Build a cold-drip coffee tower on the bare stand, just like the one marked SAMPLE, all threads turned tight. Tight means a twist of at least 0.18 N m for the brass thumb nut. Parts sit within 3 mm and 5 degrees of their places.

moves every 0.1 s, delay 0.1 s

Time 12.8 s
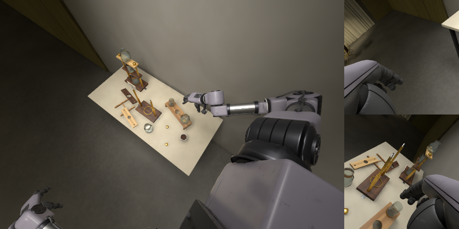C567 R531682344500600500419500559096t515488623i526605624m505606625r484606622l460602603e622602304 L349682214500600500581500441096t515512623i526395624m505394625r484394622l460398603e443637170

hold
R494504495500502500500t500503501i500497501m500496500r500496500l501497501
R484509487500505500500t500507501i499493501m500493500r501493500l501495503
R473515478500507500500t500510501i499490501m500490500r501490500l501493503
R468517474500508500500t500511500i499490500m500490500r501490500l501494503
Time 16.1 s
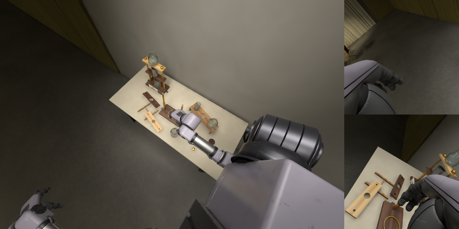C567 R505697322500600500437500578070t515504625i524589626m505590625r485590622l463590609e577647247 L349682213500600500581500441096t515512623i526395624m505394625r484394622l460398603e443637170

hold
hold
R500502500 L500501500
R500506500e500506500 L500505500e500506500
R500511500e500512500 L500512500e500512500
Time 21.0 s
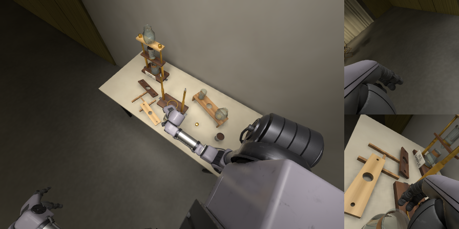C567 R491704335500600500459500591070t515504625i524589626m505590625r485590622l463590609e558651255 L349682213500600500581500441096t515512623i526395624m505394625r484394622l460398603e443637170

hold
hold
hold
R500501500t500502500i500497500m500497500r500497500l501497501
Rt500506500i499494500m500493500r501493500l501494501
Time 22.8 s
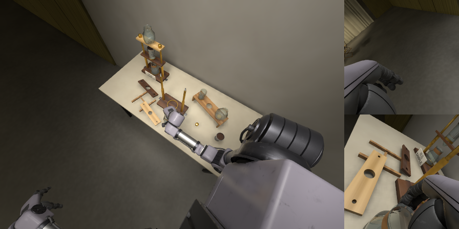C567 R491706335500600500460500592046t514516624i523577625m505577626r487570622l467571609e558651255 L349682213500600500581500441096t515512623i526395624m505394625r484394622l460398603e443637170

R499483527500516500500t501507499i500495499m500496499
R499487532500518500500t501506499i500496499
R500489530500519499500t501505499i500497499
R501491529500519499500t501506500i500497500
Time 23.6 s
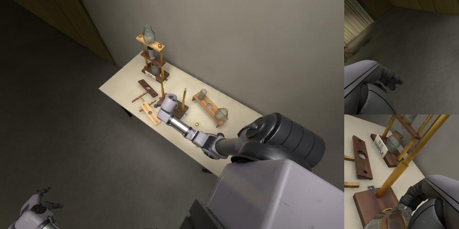C567 R492695356499600499507501600047t515515624i523576626m505577626r487569622l467570609e548650274 L349682214500600500581500441096t515512623i526395624m505394625r484394622l460398603e443637170

R517499527500518499500t501508499i500495499m500496499
R514506520501514499500t501506499i500496499
R510512513501510500500t501505499
R505510506500505500500i500497500
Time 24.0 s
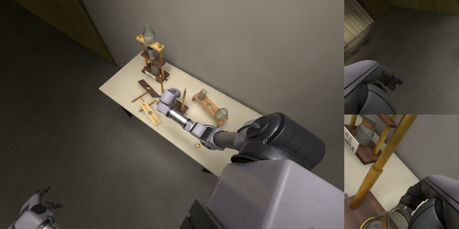C567 R498695367500600500532500595047t515514624i523576626m505577626r487569622l467570609e546648283 L349682214500600500581500441096t515512623i526395624m505394625r484394622l460398603e443637170

Rt500509499i500496499
R500500501t500512499i500495499m500496499
Ri500494499
Rt501512499m500495499
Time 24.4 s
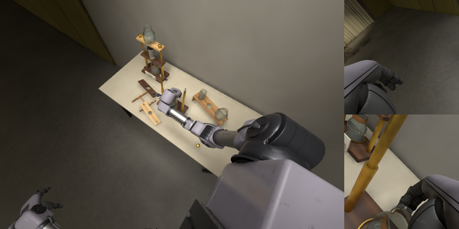C567 R499698369500600500536500593047t515514624i523576625m505576625r487569622l467570609e546648285 L349682213500600500581500441096t515512623i526395624m505394625r484394622l460398603e443637170

R500502501501500500500t501511499
R500505501502500500500
R500507500t501509499i500495500m500495499
R500508500
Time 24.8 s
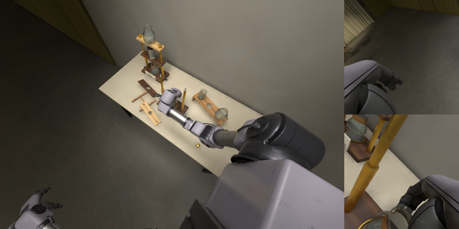C567 R499699369500600501536499593047t515515624i523576625m505577625r487569622l467570609e546648285 L349682213500600500581500441096t515512623i526395624m505394625r484394622l460398603e443637170

R500507500t501508499
R500505501m500496499
R500503500t501507499i500496499
hold
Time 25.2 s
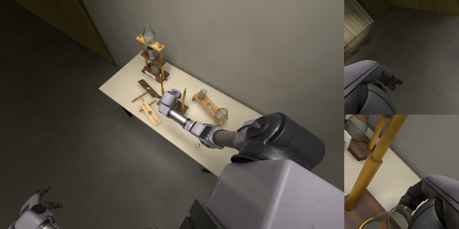C567 R499702369500600501536499593047t515514624i523576626m505576625r487569622l467570609e546648285 L349682213500600500581500441096t515512623i526395624m505394625r484394622l460398603e443637170

hold
Rt501511499i500495499m500496499
Rt501509500i500496500
Rt500503500i500499500m500499500
R500500500t500499500i500501500m500501500
R500499500r500501500l500501500
Rt500499500i500501500m500501500r500502500l500502500
R500499500t500499500i500501500m500501500r500502500
R500497500t500497500i500503500m500503500r500504500l499504500
R500489500t500494500i501507500m500507500r499508500l498508500
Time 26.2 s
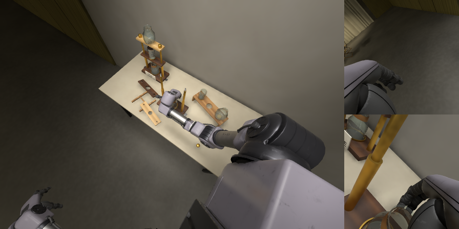C567 R499702369500600501536499593051t515513624i523578625m505578625r487571622l467572609e546648285 L349682213500600500581500441096t515512623i526395624m505394625r484394622l460398603e443637170

R500478500t500492500i501510500m500510500r499513500l497514500
R500464501t500493500i501509500m500509500r499514500
R500453501t500496500r499511500
R500447500
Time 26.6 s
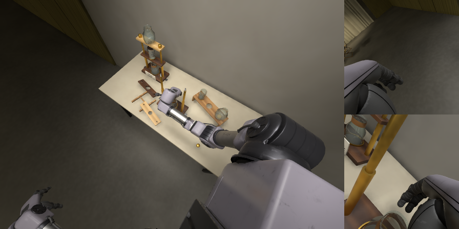C567 R499693369500600502536499593068t515505624i524588625m505588626r486584622l464586609e546648285 L349682213500600500581500441096t515512623i526395624m505394625r484394622l460398603e443637170

R500446500
R499445500
R499445501
R500447501500500500500
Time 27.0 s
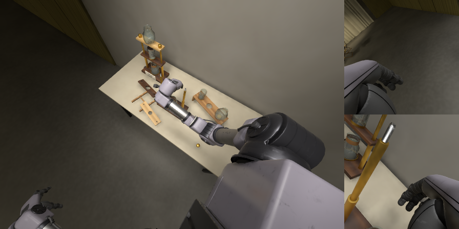C567 R499671369500600502536498593072t515503624i524590625m505590625r485590622l464587609e546646289 L349682213500600500581500441096t515512623i526395624m505394625r484394622l460398603e443637170

R500450500
R500457500
R499465500
R500479500
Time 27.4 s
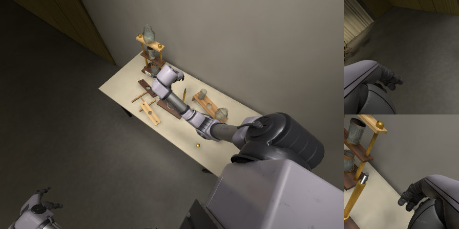C567 R499651369499600502536498593072t515503624i524590625m505590625r485590622l464587609e541644295 L349682213500600500581500441096t515512623i526395624m505394625r484394622l460398603e443637170

hold
hold
hold
hold
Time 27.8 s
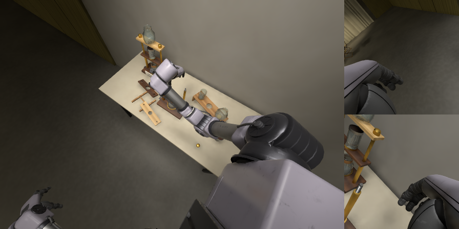C567 R499646369500600502536498593072t515503624i524590625m505590625r485590622l464587609e539642297 L349682213500600500581500441096t515512623i526395624m505394625r484394622l460398603e443637170

B503502498
B509505494
B516510490
B524514485
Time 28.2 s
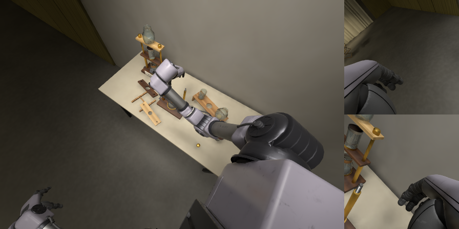C567 R499646369500600502536498593072t515503624i524590625m505590625r485590622l464587609e540642297 L349682213500600500581500441096t515512623i526395624m505394625r484394622l460398603e444637170

B530518481
B537521477
B543525474
B548527471
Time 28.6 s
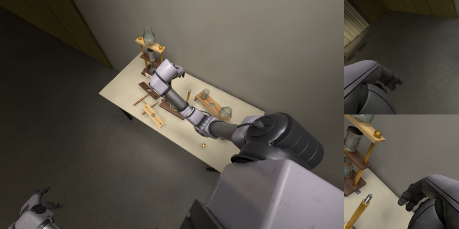C567 R499646369500600502536499593072t515503624i524590625m505590625r485590622l464587609e541642297 L349682213500600500581500441096t515512623i526395624m505394625r484394622l460398603e446637169

B552530468
B557532465
B561534463
B563535462
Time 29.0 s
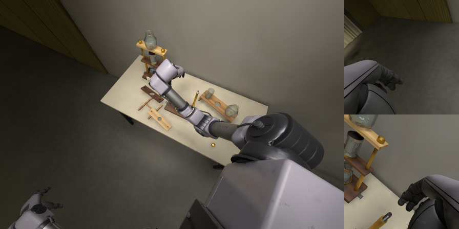C567 R499646369499600502536499593072t515503624i524590625m505590625r485590622l464587609e542642297 L349682213500600500581500441096t515512623i526395624m505394625r484394622l460398603e447637169

B566537460
B565536460
B567537459
B564536461
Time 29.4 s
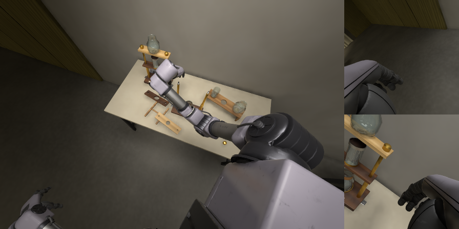C567 R499646369499600502536499593072t515503624i524590625m505590625r485590622l464587609e542642297 L349682213500600500581500441096t515512623i526395624m505394625r484394622l460398603e448637169

B563536461
R500500500 B561534462
B559533464
B555530467
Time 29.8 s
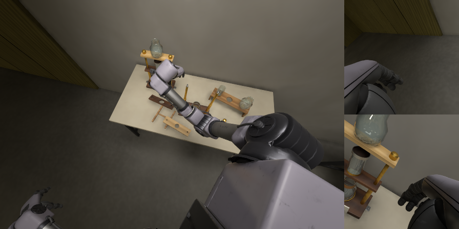C567 R499646369499600502536499593072t515503624i524590625m505590625r485590622l464587609e542642297 L349682213500600500581500441096t515512623i526395624m505394625r484394622l460398603e447637169

B551529469
B545526472
B540523475
B534519479
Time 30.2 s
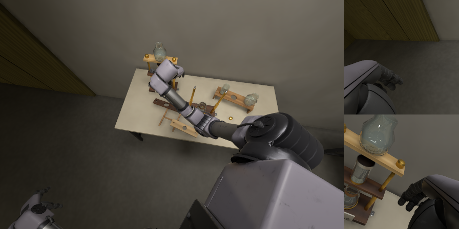C567 R499646369499600502536499593072t515503624i524590625m505590625r485590622l464587609e541642297 L349682214500600500581500441096t515512623i526395624m505394625r484394622l460398603e446637169

B527516483
B520512488
B513508492
B506504496
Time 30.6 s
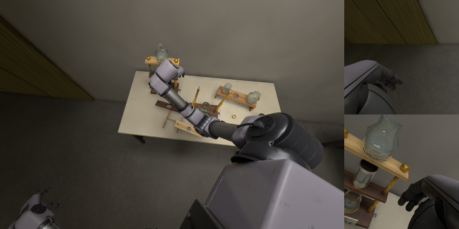C567 R499646369499600502536499593072t515503624i524590625m505590625r485590622l464587609e540642297 L349682213500600500581500441096t515512623i526395624m505394625r484394622l460398603e444637170

hold
hold
hold
hold
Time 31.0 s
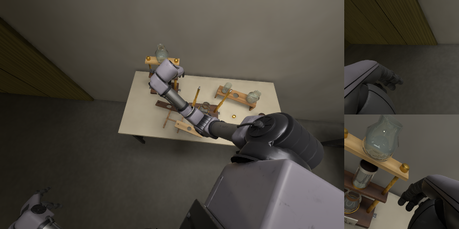C567 R499646369500600502536498593072t515503624i524590625m505590625r485590622l464587609e539642297 L349682213500600500581500441096t515512623i526395624m505394625r484394622l460398603e443637170

R498514500499500500500
R497529500497499501500
R495542500495499502500
R494546501494499502500
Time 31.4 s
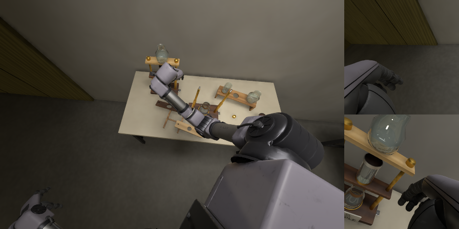C567 R498653369499600499535501594072t515503624i524590625m505590625r485590622l464587609e541643296 L349682213500600500581500441096t515512623i526395624m505394625r484394622l460398603e443637170

R493550501494499502500
R493550501494499502500
R494551501494499503500
R494550501493499503500
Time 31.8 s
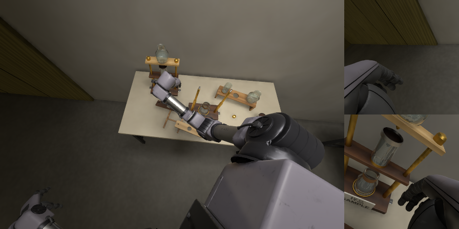C567 R495674369497599490534511593072t515503624i524590625m505590625r485590622l464587609e543645293 L349682213500600500581500441096t515512623i526395624m505394625r484394622l460398603e443637170

R494551501493499503500
R494550501494499503500
R494550501494499502500
R494548501495499502500
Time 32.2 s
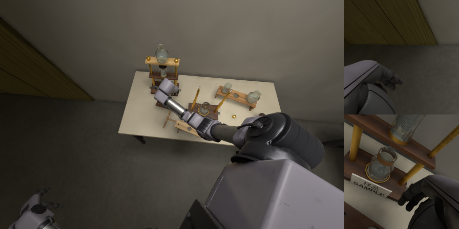C567 R493695369493598480532521592072t515503624i524590625m505590625r485590622l464587609e542644293 L349682214500600500581500441096t515512623i526395624m505394625r484394622l460398603e443637170

R494542501496499502500
R496537501497499502500
R497529500
R499523500499500501500
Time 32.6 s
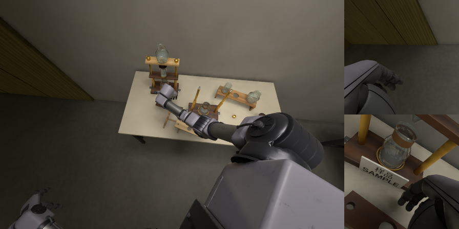C567 R491712369491596473530528591072t515503624i524590625m505590625r485590622l464587609e538643295 L349682213500600500581500441096t515512623i526395624m505394625r484394622l460398603e443637170

R499513500
hold
hold
hold
R500510498
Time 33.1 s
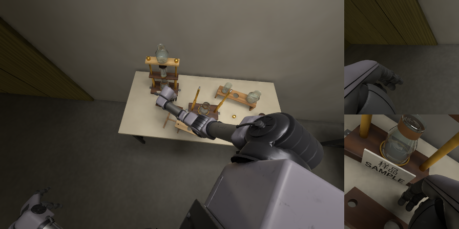C567 R490717369491596473530529591072t515503624i524590625m505590625r485590622l464587609e536642296 L349682214500600500581500441096t515512623i526395624m505394625r484394622l460398603e443637170

R500519496
R500521494
R499516495
R499510498
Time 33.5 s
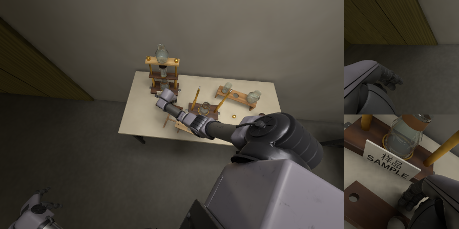C567 R491722368491596473530529591072t515503624i524590625m505590625r485590622l464587609e534641296 L349682213500600500581500441096t515512623i526395624m505394625r484394622l460398603e443637170

hold
hold
hold
Rt500505500i500497500m500497500r500497500l501496500
R500503498t500508500i499493500m500493500r501493500l501494500
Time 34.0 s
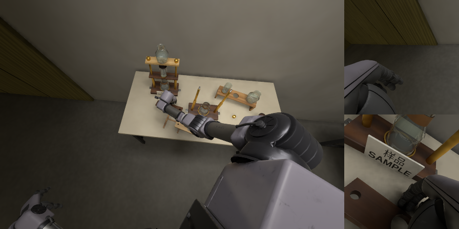C567 R490724368491596473530528591070t515503624i524588625m505589625r485590622l464587609e533641296 L349682214500600500581500441096t515512623i526395624m505394625r484394622l460398603e443637170

Rt500511500i499490500m500490500r501491500l501495500
Rt500505500i500495500m500495500r500495500l501496500
Rt500499500i500499500m500495500r500495500
R500501499t501513499i500494499m500497499r500495500l501497500
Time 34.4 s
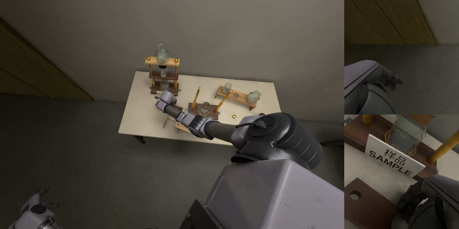C567 R490725368491596473530528591056t515511624i524581625m505582625r486582622l465580609e532641296 L349682214500600500581500441096t515512623i526395624m505394625r484394622l460398603e443637170

Rt502528496i499487499m500494499
Rt503539490i499482497m500492498r500495499
Rt503535491
R500499500t503533492m500490498l501497500
R499488499t502529494i499484498m500491499r500496499
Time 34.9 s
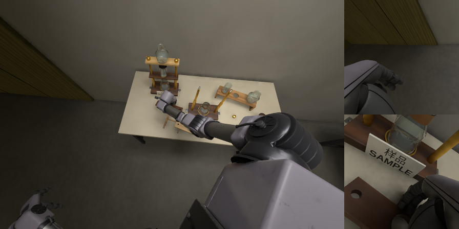C567 R490725367491596473530529591052t515513624i524580625m505581625r486580622l466577609e532641296 L349682214500600500581500441096t515512623i526395624m505394625r484394622l460398603e443637170

R497474499501498500500t502525496i499486499m500492499
R490460499502496500500t501520497i499489499m500494499r500497500
R483451498504494500500t501515498i499491499m500495499r500498500
R477448496504492501500t501512499i499492499
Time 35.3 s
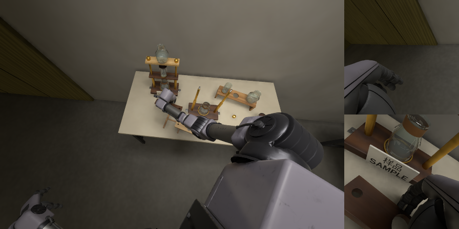C567 R489716367492596474528527592053t515513624i524581626m505581626r486579621l466575609e536643294 L349682213500600500581500441096t515512623i526395624m505394625r484394622l460398603e443637170

R476447495505491500500t501512499r500499500
R477447496505491500500t501515498i499491499m500494499
R476446496505491500500t501519498i499490499
R477448496505491500500t502520497r500498500
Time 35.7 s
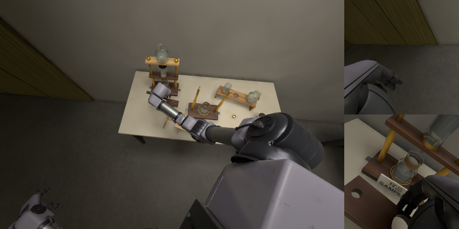C567 R479694365494598481516520597053t514512624i524580625m505581626r486579621l466575609e534644290 L349682213500600500581500441096t515512623i526395624m505394625r484394622l460398603e443637170

R476446495506490500500t502520497i499489499m500493499
R476446495506490499500
R477447495505491499500
R477448496505491499500
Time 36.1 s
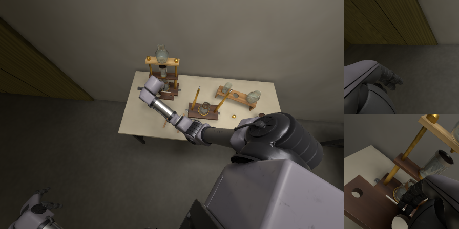C567 R470672364496599488503512599053t514513624i524581625m505581626r486579622l466575609e526642288 L349682213500600500581500441096t515512623i526395624m505394625r484394622l460398603e443637170

R477448496505491499500
R477449495505492499500t502518498i499489499
R479452496505493499500
R482458497504494499500
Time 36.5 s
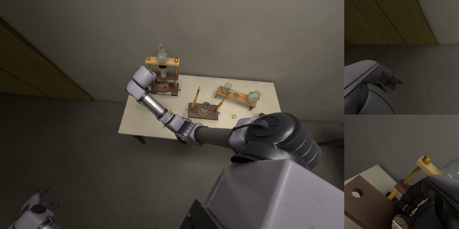C567 R461651362498600495491504599053t515513624i524581625m505581626r486579622l466575609e515637287 L349682213500600500581500441096t515512623i526395624m505394625r484394622l460398603e443637170

R485465497503495499500
R492481498
R497493499
hold
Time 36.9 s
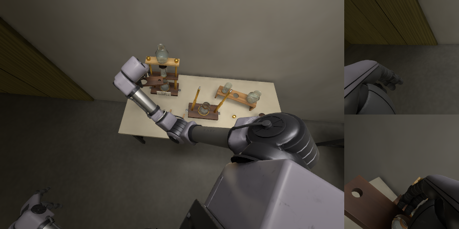C567 R455637361500600500484500599053t515512624i524580626m505581626r486579622l466575609e507631287 L349682214500600500581500441096t515512623i526395624m505394625r484394622l460398603e443637170

hold
B499499500
Rt501517498i499490499m500494498 B494497496
B484492490
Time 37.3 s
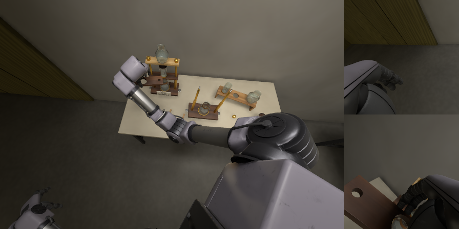C567 R455637361500600500484500599053t515512624i524580626m505581626r486579622l466575609e506631287 L349682213500600500581500441096t515512623i526395624m505394625r484394622l460398603e443637170

B472487483
Rt502518498 B460481476
Rt502519498 B452477470
B445474466
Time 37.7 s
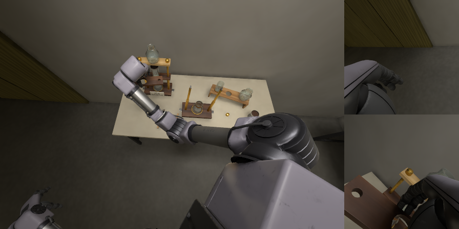C567 R455637361500600500485500599053t515512624i524580625m505581625r486579622l466575609e507631287 L349682214500600500581500441096t515512623i526395624m505394625r484394622l460398603e443637170

Rt501520497i499489499 B441472463
B438471462
B439472462
B444474465
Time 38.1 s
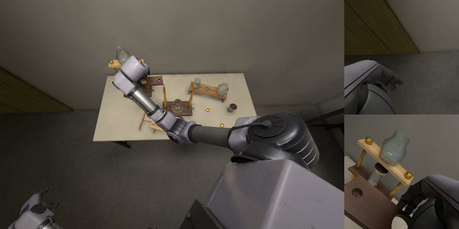C567 R455637361500600500484500599053t515513625i524580626m505581625r486579622l466575609e507631287 L349682214500600500581500441096t515512623i526395624m505394625r484394622l460398603e443637170

B449476468
B457480473
B467485480
B479490487
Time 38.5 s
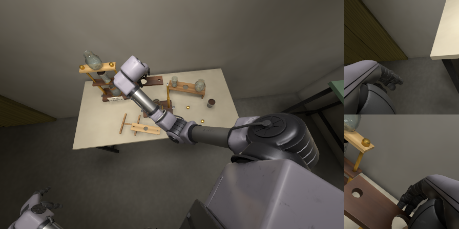C567 R455637361500600500484500599053t514513625i524581626m505581625r486579622l466575609e506631287 L349682214500600500581500441096t515512623i526395624m505394625r484394622l460398603e443637170

hold
hold
hold
hold
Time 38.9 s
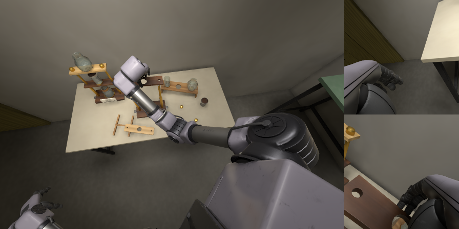C567 R455637361500600500484500599053t514513625i524581626m505581625r486579622l466575609e506631287 L349682213500600500581500441096t515512623i526395624m505394625r484394622l460398603e443637170

hold
hold
hold
R499505500
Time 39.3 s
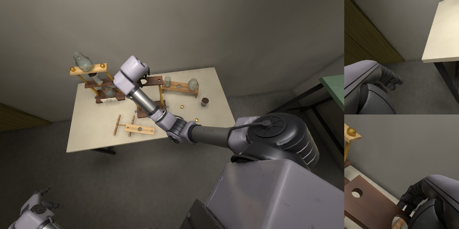C567 R455637361500600500484500599053t514513625i524581626m505581625r486579622l466575609e506631287 L349682213500600500581500441096t515512623i526395624m505394625r484394622l460398603e443637170

R498511500
R498513500
R499511500
R500507500
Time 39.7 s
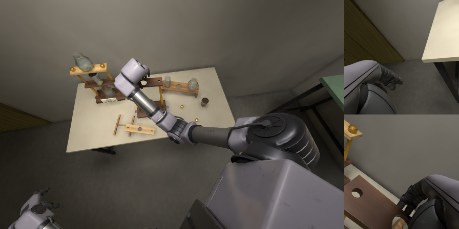C567 R454640361500600500484500599053t514513625i524581626m505581625r486579622l466575609e507632286 L349682213500600500581500441096t515512623i526395624m505394625r484394622l460398603e443637170

hold
hold
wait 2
R500495500501499499500
R499492500502499497500
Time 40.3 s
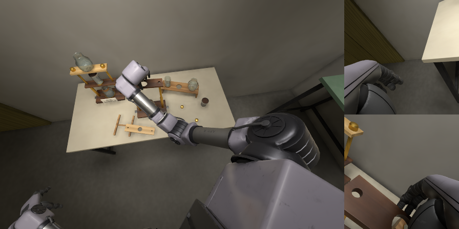C567 R454642361500600500484500599053t514513625i524581626m505581625r486579622l466575609e508633286 L349682213500600500581500441096t515512623i526395624m505394625r484394622l460398603e443637170

R498492500503500496500t503519497r499499500
R496496499504500495500
R497498498503499496500
hold
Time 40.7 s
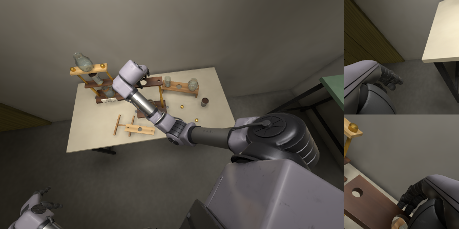C567 R454639361505600504484497599053t515513625i524581626m505581625r486579622l466575609e506631285 L349682214500600500581500441096t515512623i526395624m505394625r484394622l460398603e443637170

hold
hold
R501505501t501519497m500493498r499499500
R501510501501499500500
